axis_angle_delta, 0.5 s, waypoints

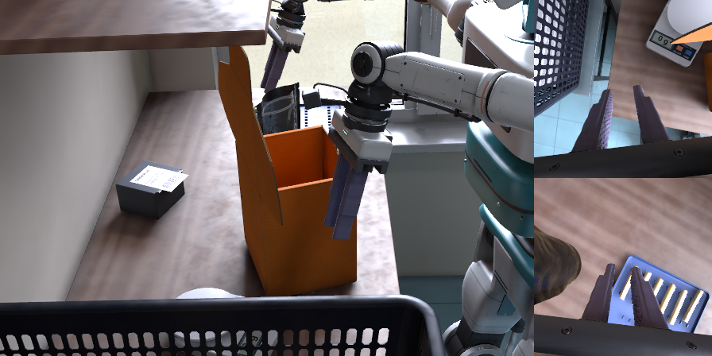R 443 -603 180, 37 5 -93, 12 -99 -1, 23. L 466 212 332, 27 11 -96, 8 -99 -9, 30. Base. Camera 693 1160 1045, -11 -84 -54, -98 17 -6

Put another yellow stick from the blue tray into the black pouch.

right position: -2.7 -2.1 -12.2; rotation: -0.05 -0.79 -0.61 29.4
left position: 0.0 0.0 0.0
